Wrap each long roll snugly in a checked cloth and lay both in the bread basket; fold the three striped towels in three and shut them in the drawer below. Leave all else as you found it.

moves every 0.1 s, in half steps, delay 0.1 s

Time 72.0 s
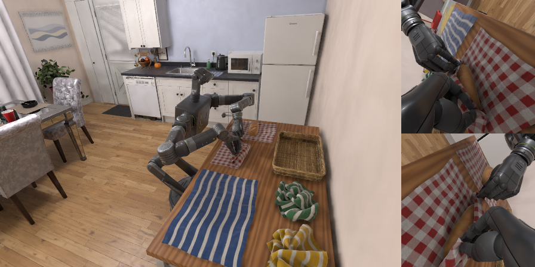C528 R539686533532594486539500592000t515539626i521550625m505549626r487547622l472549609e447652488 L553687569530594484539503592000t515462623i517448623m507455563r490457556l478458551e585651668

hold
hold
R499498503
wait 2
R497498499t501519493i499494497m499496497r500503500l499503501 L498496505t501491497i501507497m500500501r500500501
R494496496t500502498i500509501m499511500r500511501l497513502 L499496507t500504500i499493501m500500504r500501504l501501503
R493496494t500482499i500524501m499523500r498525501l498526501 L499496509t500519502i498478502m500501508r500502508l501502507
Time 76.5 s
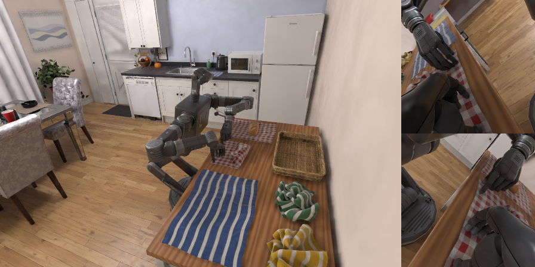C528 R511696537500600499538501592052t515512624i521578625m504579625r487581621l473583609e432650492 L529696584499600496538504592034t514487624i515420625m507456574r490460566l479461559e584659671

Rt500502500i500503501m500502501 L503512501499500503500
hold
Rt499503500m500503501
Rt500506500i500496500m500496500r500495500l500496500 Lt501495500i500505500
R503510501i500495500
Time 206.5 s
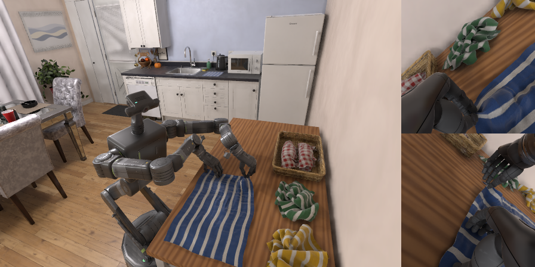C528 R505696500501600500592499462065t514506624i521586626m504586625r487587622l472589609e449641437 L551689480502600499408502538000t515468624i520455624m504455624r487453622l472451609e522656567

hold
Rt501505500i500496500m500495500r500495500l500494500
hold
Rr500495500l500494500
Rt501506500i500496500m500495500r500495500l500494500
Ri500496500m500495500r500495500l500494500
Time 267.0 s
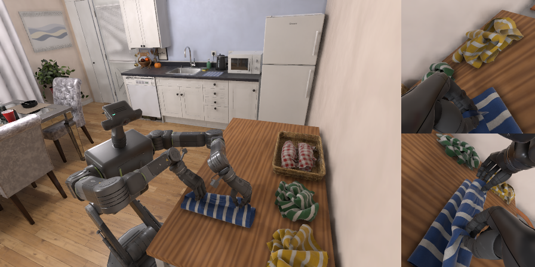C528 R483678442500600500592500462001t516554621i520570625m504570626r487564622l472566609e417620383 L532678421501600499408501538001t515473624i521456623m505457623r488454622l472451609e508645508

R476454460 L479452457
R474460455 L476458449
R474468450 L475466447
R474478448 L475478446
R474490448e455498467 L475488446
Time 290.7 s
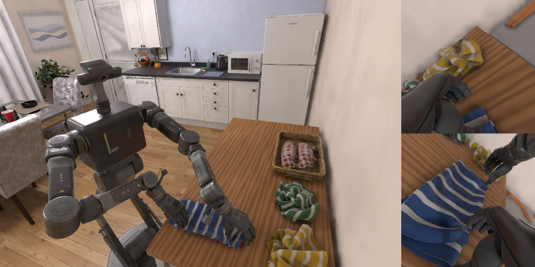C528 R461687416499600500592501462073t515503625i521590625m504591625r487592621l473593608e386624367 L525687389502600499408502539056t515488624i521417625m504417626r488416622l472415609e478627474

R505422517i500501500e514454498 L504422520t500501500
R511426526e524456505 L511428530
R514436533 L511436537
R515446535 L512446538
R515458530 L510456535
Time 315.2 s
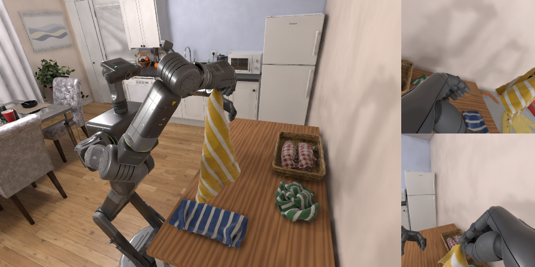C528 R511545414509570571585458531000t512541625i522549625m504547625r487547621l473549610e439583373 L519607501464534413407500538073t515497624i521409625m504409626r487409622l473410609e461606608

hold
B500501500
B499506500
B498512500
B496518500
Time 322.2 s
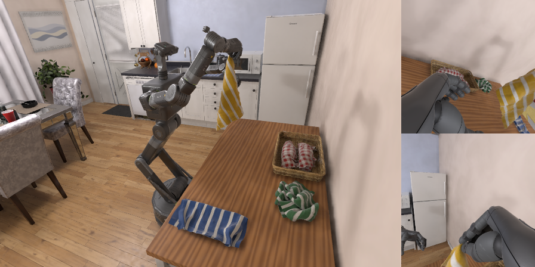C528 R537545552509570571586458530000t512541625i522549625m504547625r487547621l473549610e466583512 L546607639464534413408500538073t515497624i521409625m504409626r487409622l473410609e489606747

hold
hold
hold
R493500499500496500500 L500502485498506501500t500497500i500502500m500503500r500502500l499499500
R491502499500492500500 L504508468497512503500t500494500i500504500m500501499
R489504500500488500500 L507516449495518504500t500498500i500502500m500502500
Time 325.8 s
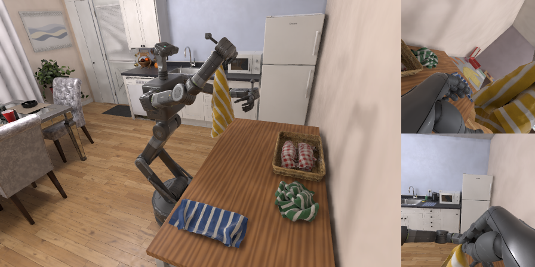C528 R524551554474569567561458567000t512542624i522549625m504547626r487547621l473549610e472584518 L554626583410509457456500590068t515494624i521412625m504412626r488411622l472409609e532636680

hold
L490496502500504500500t500503500i500497500m500497500r500498500l500498499
L483492505498506501500t500508500i500492500m500492500r500492500l500493497
L476490506499510503500t500510500i500490500m500490500r500490500l500492497
L473488507499512503500
L468486507500514504500
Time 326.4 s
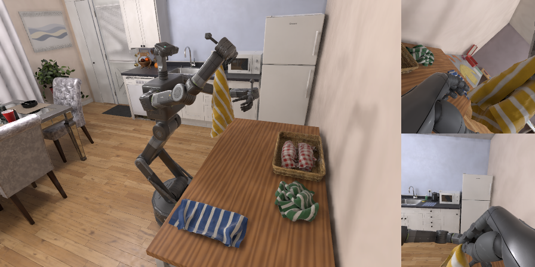C528 R524551554474569567561458567000t512542624i522549625m504547626r487547621l473549610e472584518 L551625584408507462462500592087t515504624i521402625m504402626r487402622l472403606e532637680

L469486509498512505500l500498499
L471490508499512503500e494512492
L475490507499510503500e495514489
L478492505499510503500
L483494505
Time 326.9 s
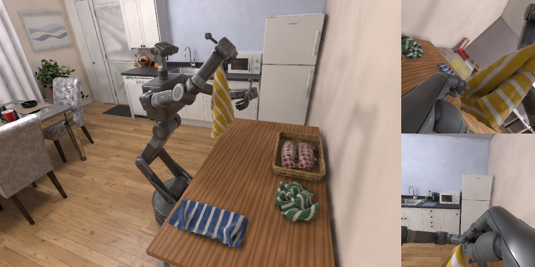C528 R524551554474569567561458567000t512542624i522549625m504547626r487547621l473549610e472584518 L544623586404504471471500596089t515505624i521401625m504401626r488401622l472401605e531639679

L490494502498504501500
hold
hold
hold
L490496498
L482496494
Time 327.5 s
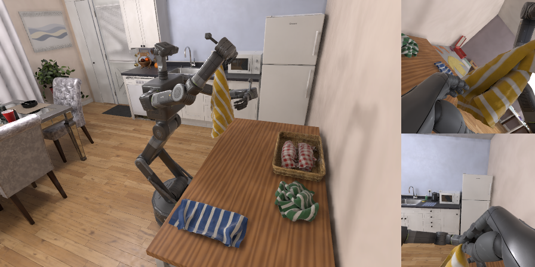C528 R524551554474569567561458567000t512542624i522549625m504547626r487547621l473549610e472584518 L543622586404503473473500596089t515505624i521401625m504401626r488401622l472401605e531639679

L474496489
L470496487
L471494482
L475496478
L476498475
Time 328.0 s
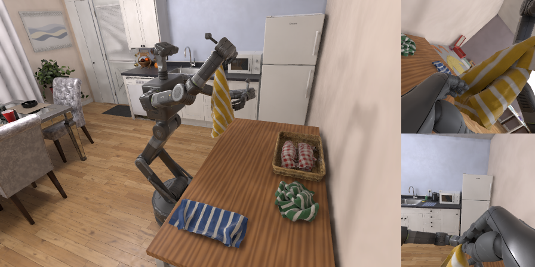C528 R524551554474569567561458567000t512542624i522549625m504547626r487547621l473549610e472584518 L537621582404503473473500596089t515505624i521401625m504401626r488401622l472401605e531641678

L478498474
L478498474
L480498474
L480498474
L483498477
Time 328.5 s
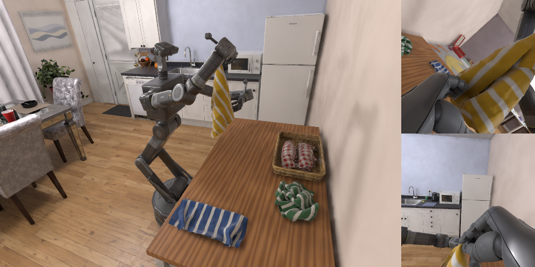C528 R524551554474569567561458567000t512542624i522549625m504547626r487547621l473549610e472584518 L533621576404503473473500596089t515505624i521401625m504401626r488401622l472401605e530642675

L485498480
L489498485
L494498492
hold
hold
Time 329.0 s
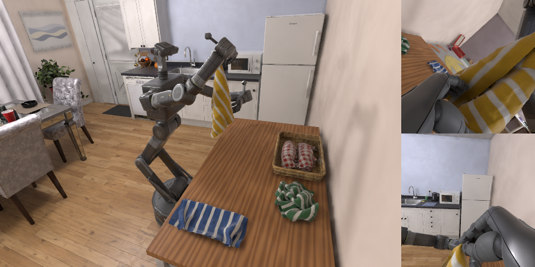C528 R524551554474569567561458567000t512542624i522549625m504547626r487547621l473549610e472584518 L530621571404503473473500596089t515505624i521401625m504401626r488401622l472401605e530642672

hold
hold
hold
hold
hold
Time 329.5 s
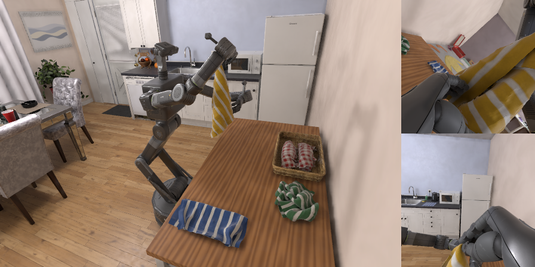C528 R524551554474569567561458567000t512542624i522549625m504547626r487547621l473549610e472584518 L530621571404503473473500596089t515505624i521401625m504401626r488401622l472401605e530642672

hold
hold
hold
hold
hold
hold
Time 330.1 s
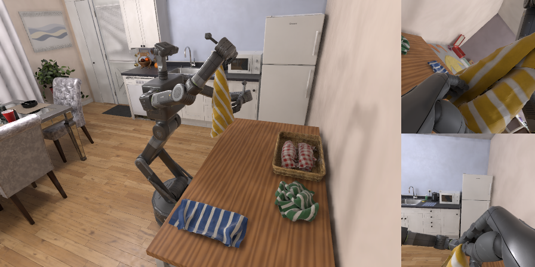C528 R524551554474569567561458567000t512542624i522549625m504547626r487547621l473549610e472584518 L530621572404503473473500596089t515505624i521401625m504401626r488401622l472401605e530642672

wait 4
L495496498500506500500t500503500i500497500m500497500r500497500l500498499
L491496493500510500500t500507499i500494500m500492500r500493500l500495497
L489498489500514500500i500494499r500493500
L489498489500514500500
L489498489500514500500
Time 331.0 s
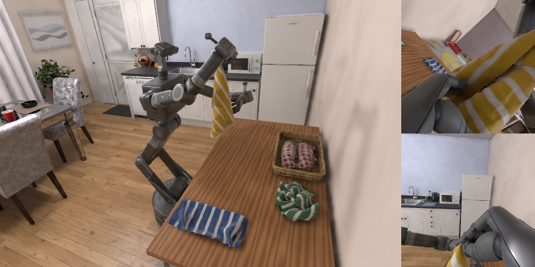C528 R524551554474569567561458567000t512542624i522549625m504547626r487547621l473549610e472584518 L529621570402503481481500598096t515511623i521395625m504394626r487393622l472396602e531641667

R497498503 L490498491500512500500
hold
hold
L497498503
hold
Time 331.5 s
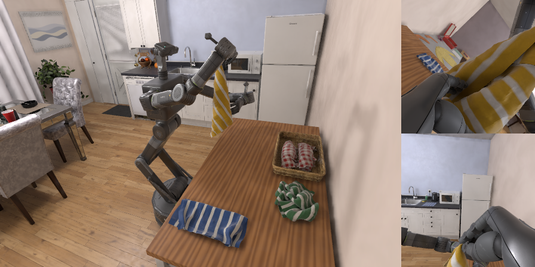C528 R524551554474569567561458567000t512542624i522549625m504547626r487547621l473549610e472584518 L528621569401503486486500599096t515512623i521395624m504394626r487393622l472396602e531640663

hold
hold
hold
hold
hold
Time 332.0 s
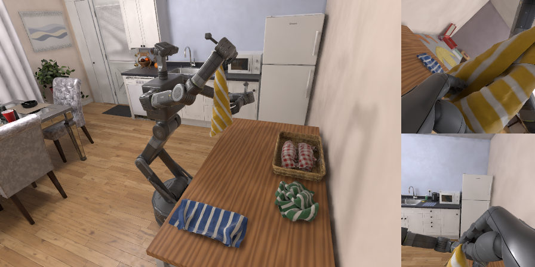C528 R524551554474569567561458567000t512542624i522549625m504547626r487547621l473549610e472584518 L528621569401503486486500599096t515512623i521395624m504394626r487393622l472396602e531640663

hold
hold
hold
hold
hold
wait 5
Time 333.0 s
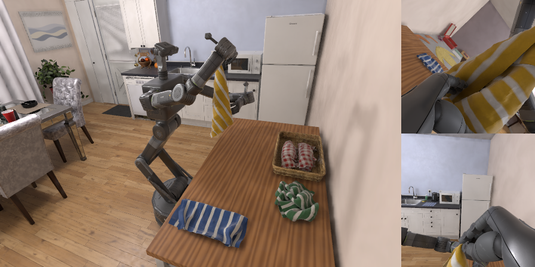C528 R524551554474569567561458567000t512542624i522549625m504547626r487547621l473549610e472584518 L528621569401503486486500599096t515512623i521395624m504394626r487393622l472396602e531640663

hold
hold
hold
L491498504
L483500507e504498509
L480500509e500502515
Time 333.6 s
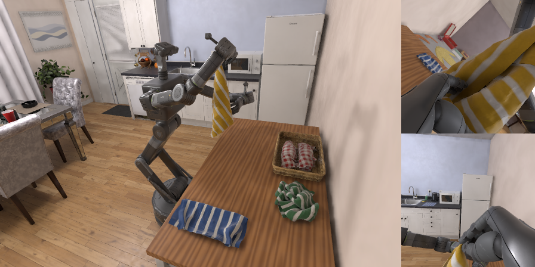C528 R524551554474569567561458567000t512542624i522549625m504547626r487547621l473549610e472584518 L526621569401503486486500599096t515512623i521395624m504394626r487393622l472396602e531641665

L481500510
hold
hold
hold
hold
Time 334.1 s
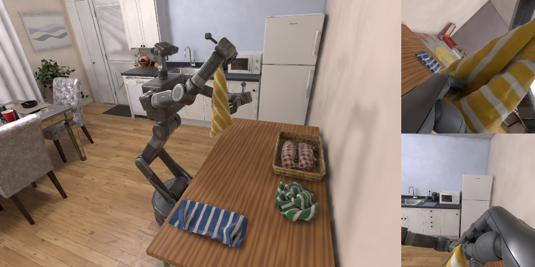C528 R524551554474569567561458567000t512542624i522549625m504547626r487547621l473549610e472584518 L524622570401503486486500599096t515512623i521395624m504394626r487393622l472396602e531641667

Lt500495501i500501500m500501499r500501500
L501498502t500491501i500505501m500505500r500505500l500503502
L503498503500498500500i500505501
L503498503t500494500m500505500r500504500
L503498503499496498500t500494500m500505500r500504500l500503501
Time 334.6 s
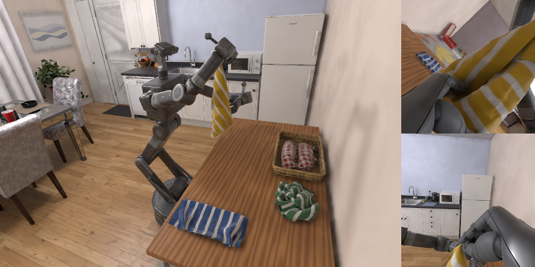C528 R524551554474569567561458567000t512542624i522549625m504547626r487547621l473549610e472584518 L525622570401503485485500599086t515503624i521404627m504399625r487398622l472399604e531641667

Lt500494500i500496498m500505500r500504500l500503502
L503498503500496500500t500494500i500496498m500505500r500504500l500502501
L503500503t500493500i500496498m500505500r500504500l500499500
L503500503t500493500i500491498m500505500r500504500l500501500
L503498503500498500500t500494500m500505500r500504500l500502501
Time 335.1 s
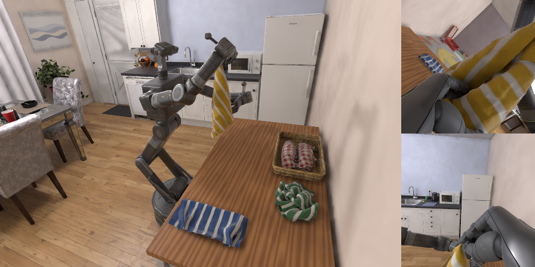C528 R524551554474569567561458567000t512542624i522549625m504547626r487547621l473549610e472584518 L526622570402503483483500599073t515493624i521404627m504407625r488405622l472401605e531641668

L503498501500496500500t500495500m500505500r500504500
L503498503t500496500m500505500r500504500
L503498503500498500500t500496500m500505500r500504500l500502501
L503498503500498500500m500505500r500505500l500502501
L503498501500496500500t500497500m500505500r500505500l501503501
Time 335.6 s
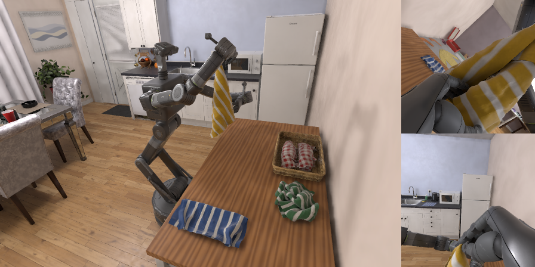C528 R524551554474569567561458567000t512542624i522549625m504547626r487547621l473549610e472584518 L527622570402503481481500598065t515487624i521398625m504414625r488411622l472404607e531641668

L503498501t500497500m500505500r500505500l501504502
L503498503500498500500m500505500r500505500
L503498503499498498500t500498500m500505500r500505500l500504502
Lt500498500m500505500r500505500l500508501
L501498502500496500500t500498500m500505500r500505500l500507501
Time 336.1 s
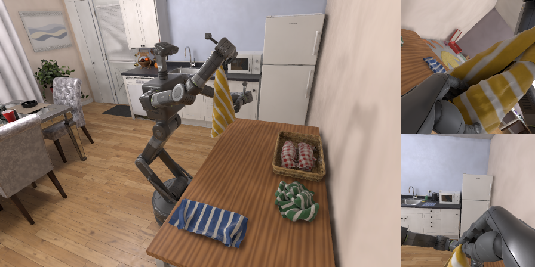C528 R524551554474569567561458567000t512542624i522549625m504547626r487547621l473549610e472584518 L529622570402504478478500598058t515483624i521398625m504422625r488419622l473411609e531641669

L503498501t500498500m500505500r500505500
L503498503t500498500m500505500r500505500l500504500
L503498503500498500500t500498500m500505500r500505500l500505500
L503498501500496500500t500498500m500505500r500505500
L503498501t500498500m500505500r500505500l500504500
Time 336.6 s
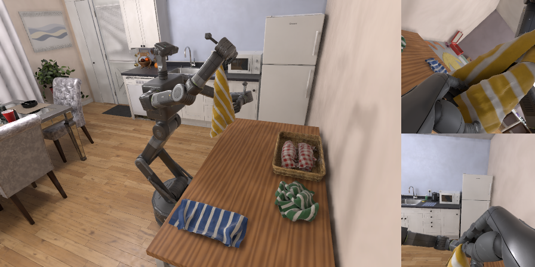C528 R524551554474569567561458567000t512542624i522549625m504547626r487547621l473549610e472584518 L530622570403503476476500597052t515481624i521398625m504430625r488427622l473420609e531642670

L503498503t500498500m500505500r500505500l500504500
L503498503499498498500t500498500m500505500r500505500l500504500
L503498503499496498500t500497500m500505500r500505500l500504500
L503498503500496500500m500505500r500505500l500504500
Lt500497500m500505500r500506500l500505500
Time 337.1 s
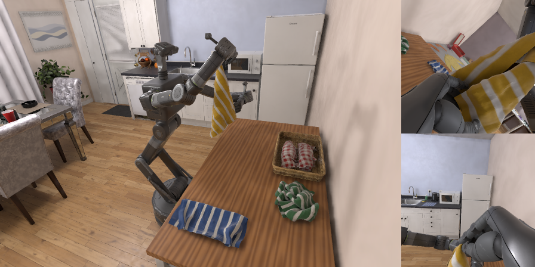C528 R524551554474569567561458567000t512542624i522549625m504547626r487547621l473549610e472584518 L531622571404504473473500596045t515477624i521398625m504438626r488435622l473426609e531642671

L501498502t500497500m500505500r500506500l500505500
Lt500497500m500506500r500506500l500505500
Lt500497500m500506500r500506500l500505500
Lt500497500m500506500r500506500l500505500
Lt500496500m500506499r500506500l500505500
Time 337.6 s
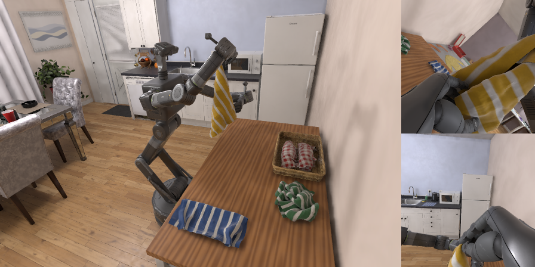C528 R524551554474569567561458567000t512542624i522549625m504547626r487547621l473549610e472584518 L532622571404503473473500596036t515473624i521398625m504446626r488444622l472434609e531642671

Lt500496500m500506499r500506500l500505500
Lt500496500m500506500r500506500l500505500
Lt500496500r500506499l500505500
Lt500496500l500506500
Lt500496500l500506500
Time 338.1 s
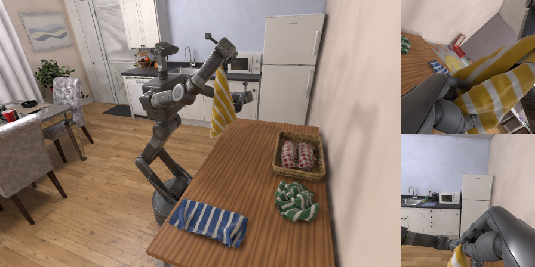C528 R524551554474569567561458567000t512542624i522549625m504547626r487547621l473549610e472584518 L532622571404503473473500596027t515467624i521398625m504454626r488453621l472442609e531642671

Lt500496500l500506500
Lt499496500l500506500
Lt499495500l501505500
Lt500494499
Lt500494499
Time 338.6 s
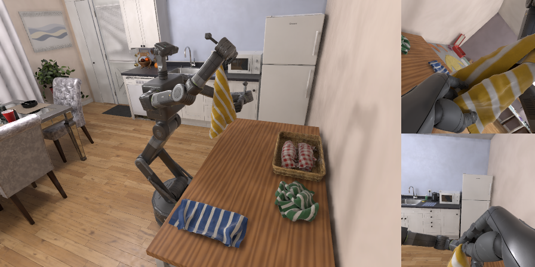C528 R524551554474569567561458567000t512542624i522549625m504547626r487547621l473549610e472584518 L532622571404503473473500596024t515464625i521398625m504452626r488453621l473450610e531642671

Lt500493500
hold
Lt500492499
Lt499492498
Lt500492497i500501500m501505497r500478500l498486501
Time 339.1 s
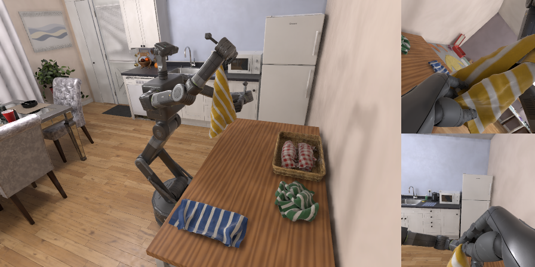C528 R524551554474569567561458567000t512542624i522549625m504547626r487547621l473549610e472584518 L532622571404503473473500596020t516459626i521398625m503450627r488453621l473451609e531642671

Lt500484494i500506502m501507496r500477500l500478500
Lt501478490i500509502m501510495
Lt501479490i500507501
Lt499486493
Lt498494497
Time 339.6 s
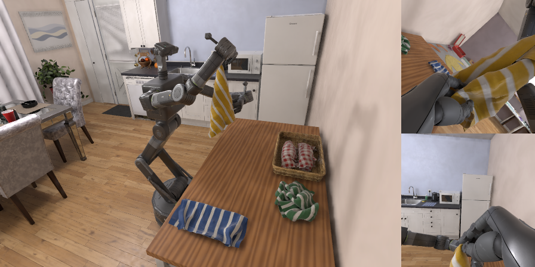C528 R524551554474569567561458567000t512542624i522549625m504547626r487547621l473549610e472584518 L532622571404503473473500596000t520439617i521409628m504457624r488430621l473429610e531642671

hold
Lm501502498
hold
hold
hold
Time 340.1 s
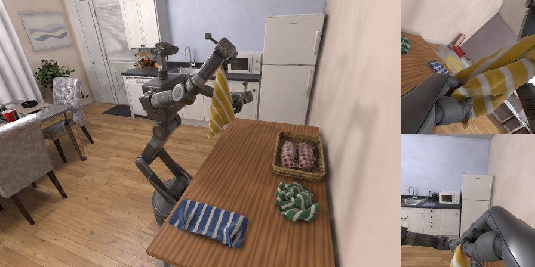C528 R524551554474569567561458567000t512542624i522549625m504547626r487547621l473549610e472584518 L532622571404503473473500596000t521438617i521409628m504456624r488430621l473429610e531642671

hold
hold
hold
hold
hold
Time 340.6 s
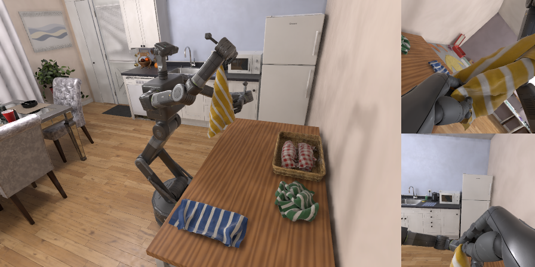C528 R524551554474569567561458567000t512542624i522549625m504547626r487547621l473549610e472584518 L532622571404503473473500596000t521438617i521409628m504456624r488430621l473429610e531642671

hold
hold
hold
hold
hold
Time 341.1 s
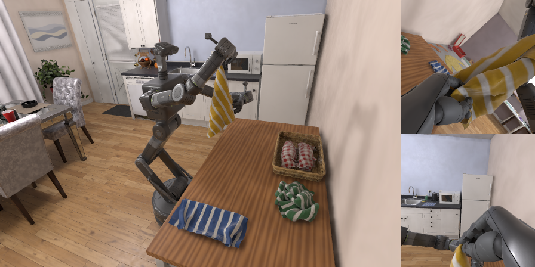C528 R524551554474569567561458567000t512542624i522549625m504547626r487547621l473549610e472584518 L532622571404503473473500596000t521438617i521409628m504456624r488430621l473429610e531642671

hold
hold
hold
hold
hold
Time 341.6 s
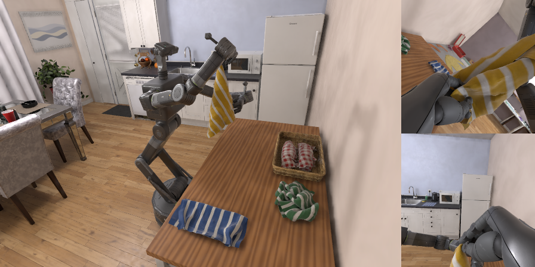C528 R524551554474569567561458567000t512542624i522549625m504547626r487547621l473549610e472584518 L532622571404503473473500596000t521438617i521409628m504456624r488430621l473429610e531642671

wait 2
R500502500500504500500 L504496509500494496500
R503508497498510501500 L512494519503490492500
R504514494498518501500 L523492527505486487500
R506516493496522502500 L526492530504484485500
R507518491496522502500 L527490532506482482500
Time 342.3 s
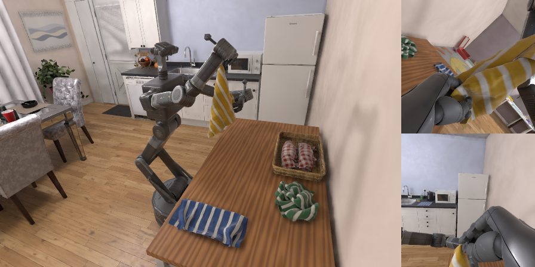C528 R526553553479570569567459562000t512542624i522549625m504547626r487547621l473549610e470588514 L535622574406510467466499594000t521438617i521409628m504456624r488430621l473429610e531640677

R507518491496522502500 L525490533506482484500e505476548
R507518491497524503500e477520471 L527488532506482484500e505472548
R507518491497524503500 L527488532506482484500
R507518491496524502500 L523486529506482482500
R507518491496522502500 L523486529506482482500
